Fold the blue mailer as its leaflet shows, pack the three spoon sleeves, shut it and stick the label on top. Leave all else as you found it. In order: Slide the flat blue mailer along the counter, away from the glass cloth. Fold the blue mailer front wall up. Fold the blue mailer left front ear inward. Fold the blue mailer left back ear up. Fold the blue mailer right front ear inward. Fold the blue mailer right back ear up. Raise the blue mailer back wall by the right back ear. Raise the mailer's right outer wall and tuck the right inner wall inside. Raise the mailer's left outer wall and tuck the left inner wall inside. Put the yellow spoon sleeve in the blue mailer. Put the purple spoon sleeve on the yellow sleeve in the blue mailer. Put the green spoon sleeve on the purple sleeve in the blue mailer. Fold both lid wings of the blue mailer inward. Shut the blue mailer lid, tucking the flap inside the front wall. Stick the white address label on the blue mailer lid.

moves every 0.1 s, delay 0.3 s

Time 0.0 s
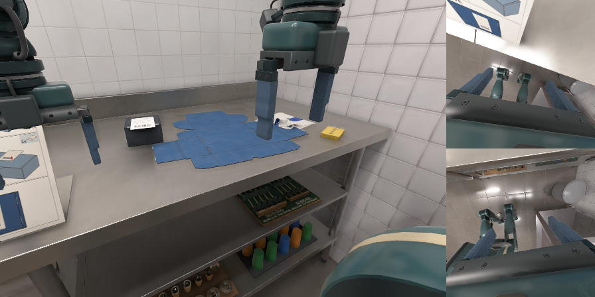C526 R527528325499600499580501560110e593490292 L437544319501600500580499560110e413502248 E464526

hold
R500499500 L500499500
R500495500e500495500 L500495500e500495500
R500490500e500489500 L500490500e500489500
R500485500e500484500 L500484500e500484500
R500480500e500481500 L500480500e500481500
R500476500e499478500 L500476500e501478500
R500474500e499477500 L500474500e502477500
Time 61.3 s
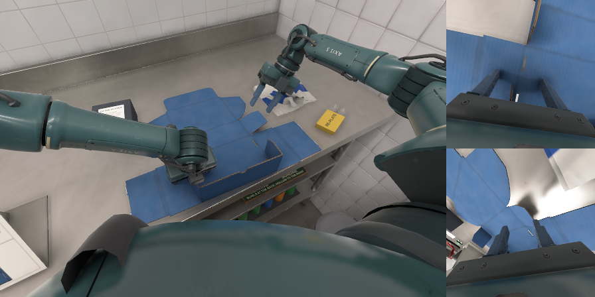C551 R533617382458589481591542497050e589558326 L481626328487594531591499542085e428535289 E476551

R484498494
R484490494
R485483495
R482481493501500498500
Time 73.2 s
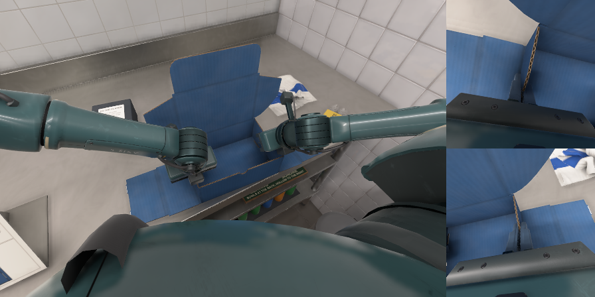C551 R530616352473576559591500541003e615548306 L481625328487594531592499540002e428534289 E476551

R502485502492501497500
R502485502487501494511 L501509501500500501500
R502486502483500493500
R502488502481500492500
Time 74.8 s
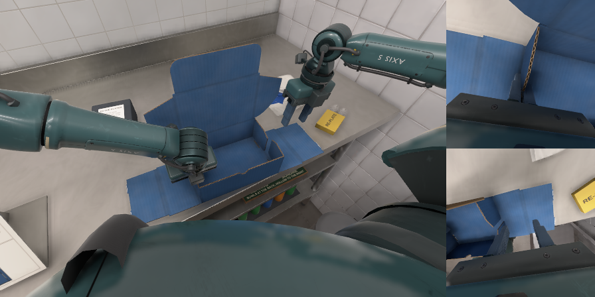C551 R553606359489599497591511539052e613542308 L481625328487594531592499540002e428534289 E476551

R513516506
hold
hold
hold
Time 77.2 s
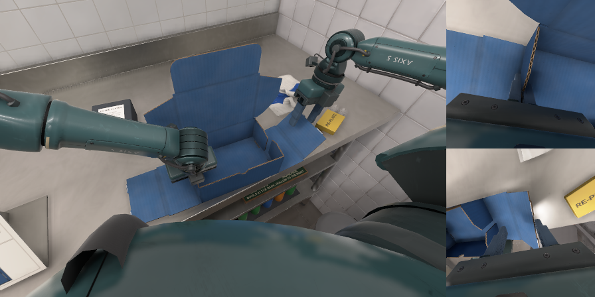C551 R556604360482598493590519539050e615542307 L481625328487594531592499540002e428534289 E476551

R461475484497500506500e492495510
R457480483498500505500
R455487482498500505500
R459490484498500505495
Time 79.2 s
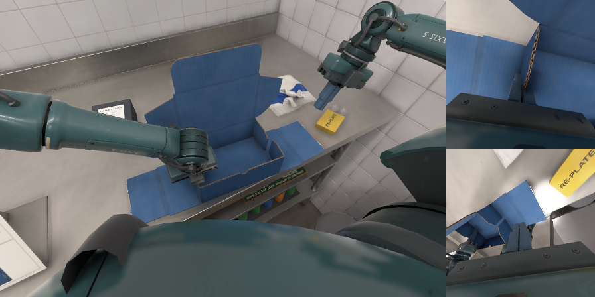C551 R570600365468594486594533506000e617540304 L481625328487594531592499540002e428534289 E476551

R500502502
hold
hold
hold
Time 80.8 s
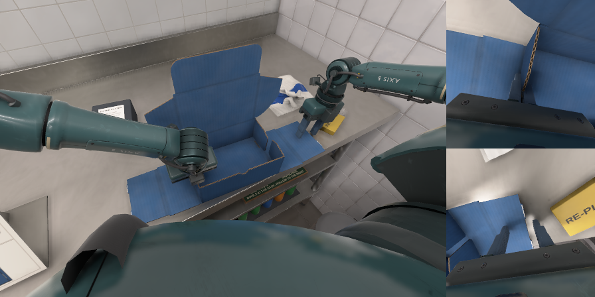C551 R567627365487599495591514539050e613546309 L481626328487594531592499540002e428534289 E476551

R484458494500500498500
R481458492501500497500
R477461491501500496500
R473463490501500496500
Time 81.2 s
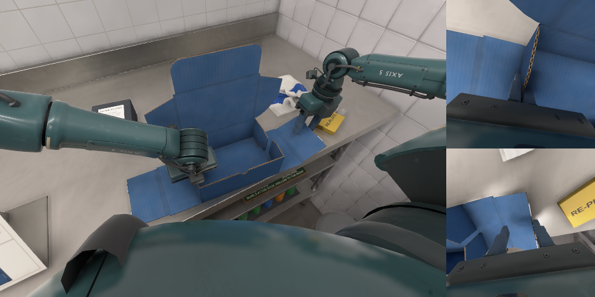C551 R563617363488599495591513539050e614544308 L481626328487594531592499540002e428534289 E476551

R469467488
R466470486500500500500
R463475485498500504500
R460478485496500507500
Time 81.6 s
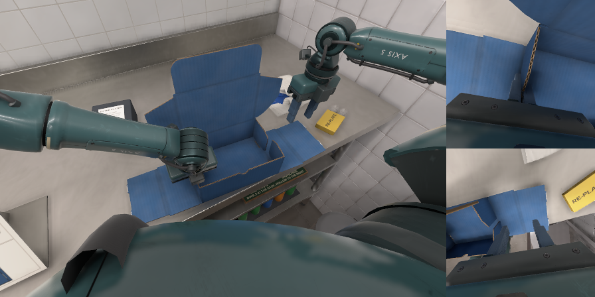C551 R551599358494600497592507539050e612542310 L481626328487594531592499539002e429534289 E476551

R458484484495500511500
R462487485495500513495
R490483496495500512500
R521478510495501510494
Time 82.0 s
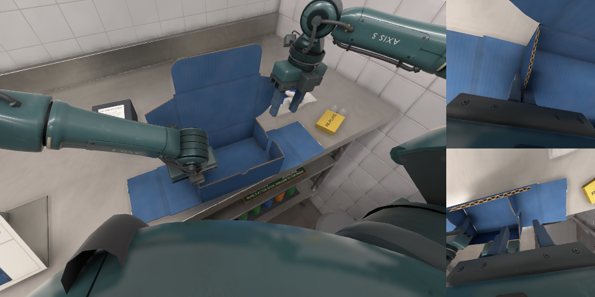C551 R535589351485599494591516539050e608542315 L482626328487594531592499539002e429534289 E476551

R535486514495506506500
R531499511495510502497
R526508508495513500500
R525509509495514499497
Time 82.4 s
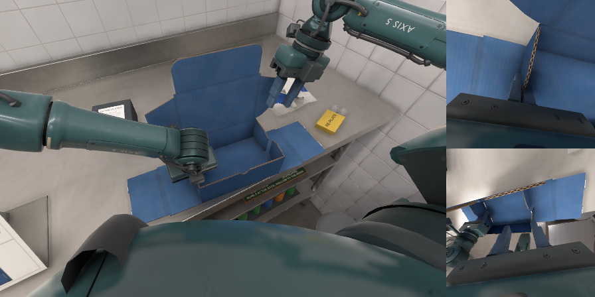C551 R538582352471595488589531534041e611540311 L481626328487594531592499540002e428534289 E476551

R526509508495515499500
R527509509495514499487
R533514514496509500500
R538519519498503500483
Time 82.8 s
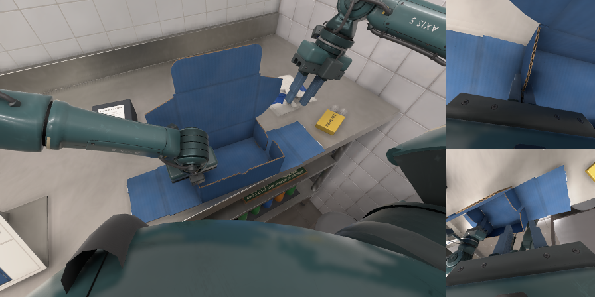C551 R549585355469594487594532514035e616540306 L481626328487594531592499539002e428534289 E476551

R539527520
R537533520500500500486
R532539517
R525540514
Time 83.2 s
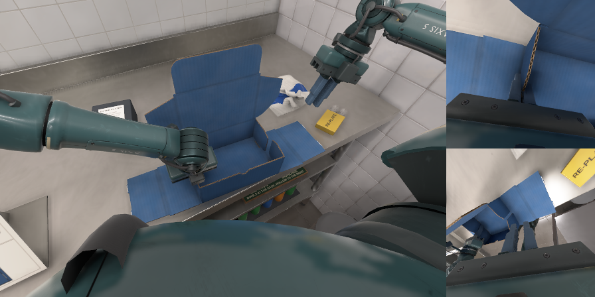C551 R562591361468594486594533505009e617539303 L481626328487594531592499539002e428534289 E476551

R514527509
R505511504
hold
hold
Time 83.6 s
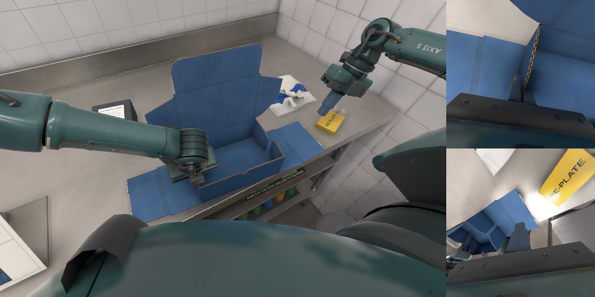C551 R574606367468594486594533505000e617542304 L481626328487594531592499539002e428534289 E476551

hold
hold
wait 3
R497510500502495498512
R494520499504491496525
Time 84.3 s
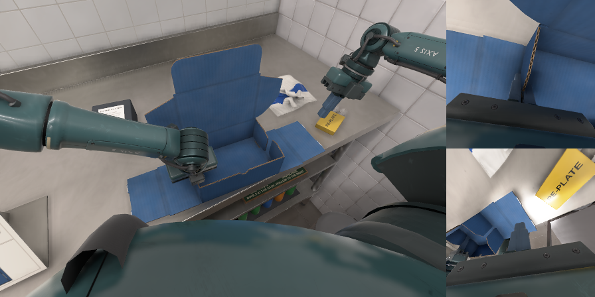C551 R574607367468594486594533505000e616542305 L481626328487594531592499539002e429534289 E476551

R492526499505489494500e497501505
R493527499506489494531
R493526500506489494500
R493527499505489494525
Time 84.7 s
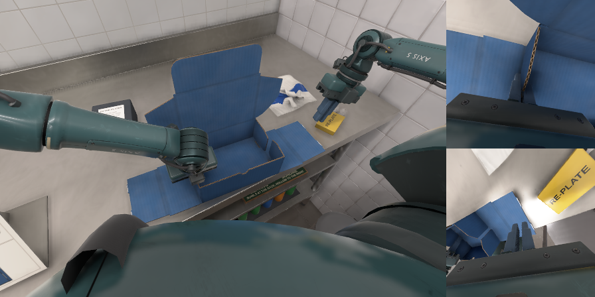C551 R573612366473595487595529514012e616543305 L481626328487594531592499539002e429534289 E476551

R493526499505489494500
R493523499505490495500
R490513497503494497500
R488499496
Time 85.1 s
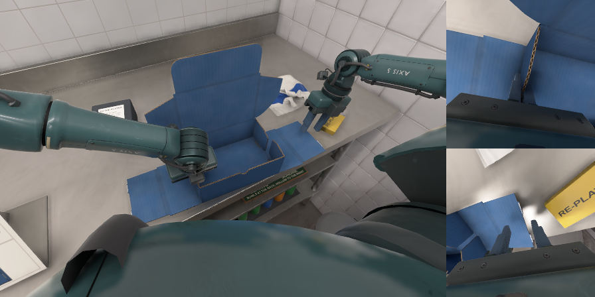C551 R569623365484598493593517534050e614545308 L481625328487594531592499539002e428534289 E476551

R487480496
R488465496
R484458494500500499500
R481459493501500497500
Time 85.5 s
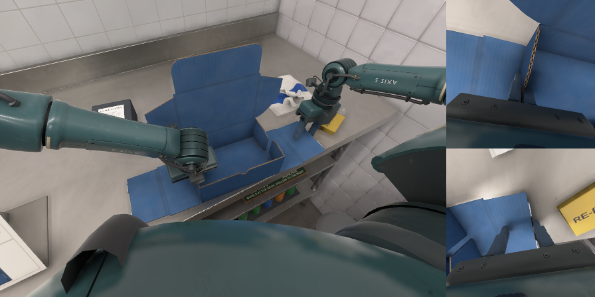C551 R565623364488599495591513539051e613545308 L481625328487594531592499539002e428534289 E476551

R477461491501500496500
R473463489501500496500
R469466488
R466470487
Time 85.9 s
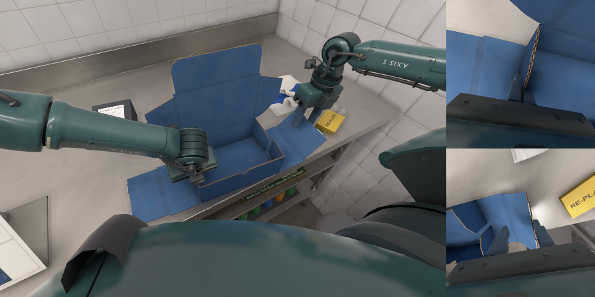C551 R558606361491600496592509539050e614542308 L481625328487594531592499540002e428534289 E476551

R463475486499500504500
R460479484497500507500
R458484483495500511500e491498510
R462487485494500512495
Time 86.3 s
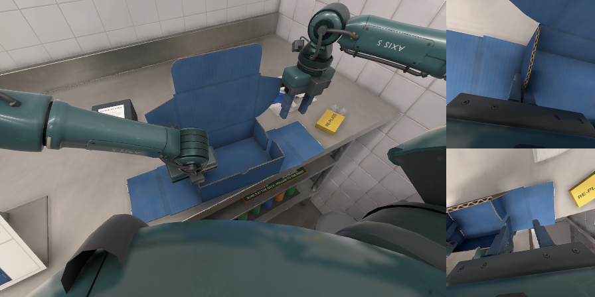C551 R546594356493600497592507539050e611542312 L482625328487594531592499540002e429534289 E476551

R491482497495500512500
R521477510495501510491
R534486514495506506500
R531500511495511502490
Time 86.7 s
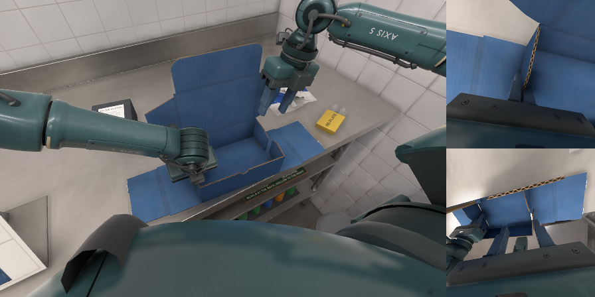C551 R531586349477597490589525538050e608541315 L482625328487594531592499540002e429534289 E476551

R526508508495513500500
R526508508495514500497
R526509508495514500500
R527510509495513499487
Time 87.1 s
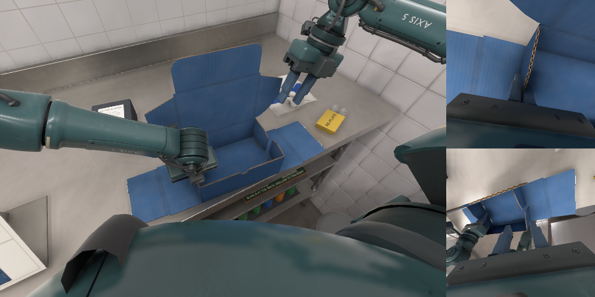C551 R544583354470595487592532524038e614539308 L482625328487594531592499540002e429534289 E476551

R532514514496509499500
R538519519498504500484
R540527520
R537533519500500500487
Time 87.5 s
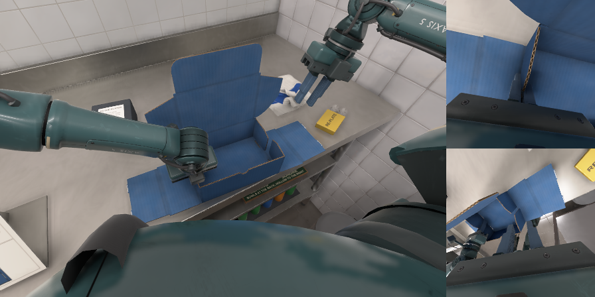C551 R554586356468594487594533507022e617539304 L481625328487594531592499540002e428534289 E476551

R531539517
R524540514
R515527509
R506510504
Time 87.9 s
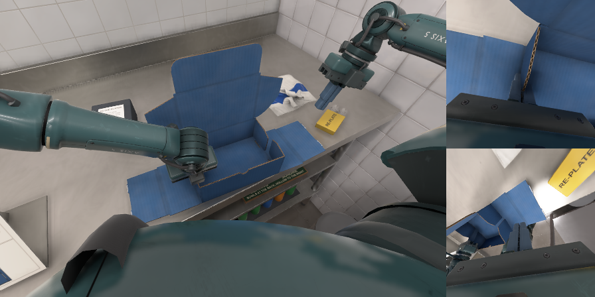C551 R571600365468594486594533505000e617540303 L481625328487594531592499540002e428534289 E476551

hold
hold
R496506501503495498515
R493512500505490496530
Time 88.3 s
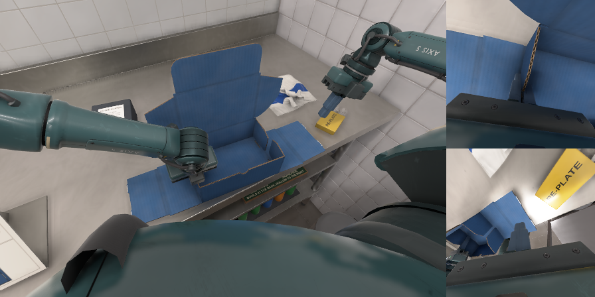C551 R575606367468594486594533505000e617542304 L482625328487594531592499540002e429534289 E476551

R491516499505488495500
R492515499505488495534
R492516499505488495500
R492517500506488495526
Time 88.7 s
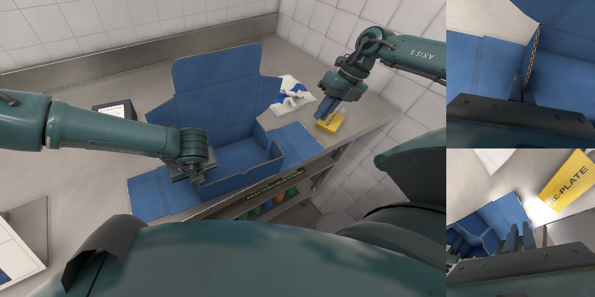C551 R573609366473595488595529515015e616542305 L482625328487594531592499539002e428534289 E476551

R493522500505490495500
R493526500504492496500
R495526499502495498500
R498521500e496502505
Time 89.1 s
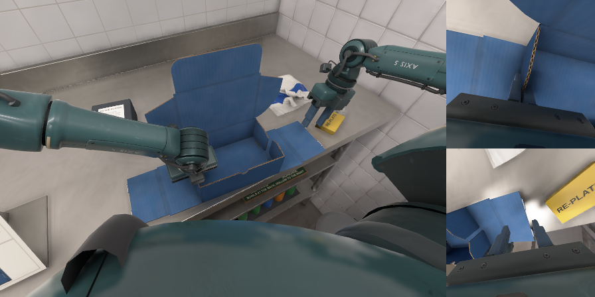C551 R569617366482598492592519535055e615544306 L482625328487594531592499540002e429534289 E476551

R500512501
hold
hold
R500501501
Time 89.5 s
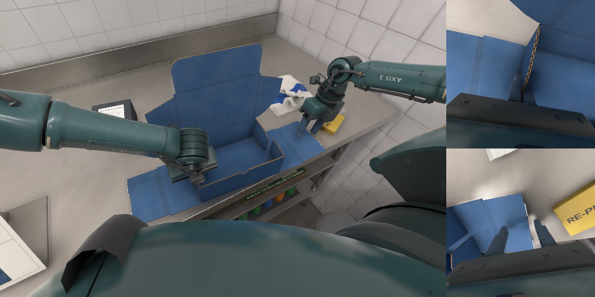C551 R568626365484599493590517539055e613545308 L481626328487594531592499540002e429534289 E476551

R499501501
R497503499
R494505497
R493504496
R493502497
R496501499
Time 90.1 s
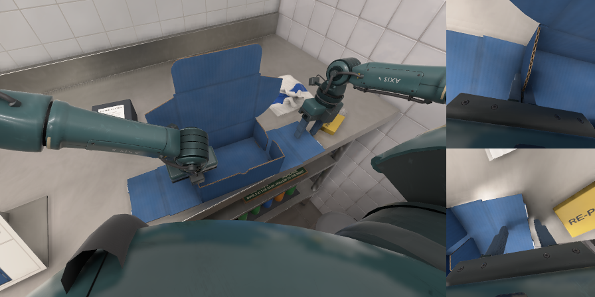C551 R567626365484598494591517539055e613546308 L482625328487594531592499540002e429534289 E476551

hold
hold
R497496500
R495490499
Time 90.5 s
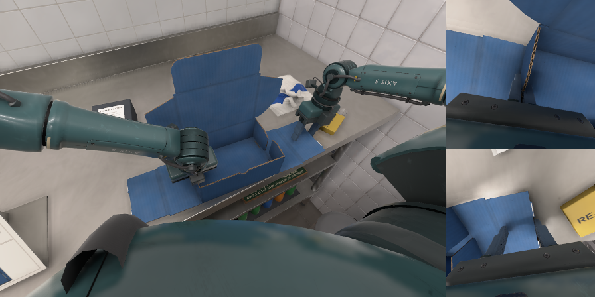C551 R565627363484599494591517539055e613546308 L481625328487594531592499540002e428534289 E476551

R493483498
R491479497499500502500
R489476496
R488474496
